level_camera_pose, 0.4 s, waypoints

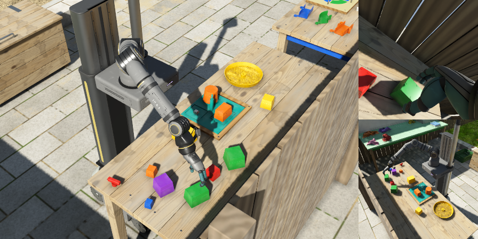R 51 1238 979, 0 100 0, 53 0 -85, 61, tips 12 2 104, 18 76 106, 3 76 105. Base. Camera 1335, -1 69 72, 100 2 0
R513809495500600500553500415061t500500500i500500500m500500500 B500500500

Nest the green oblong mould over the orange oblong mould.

R512813488500600500551500414062
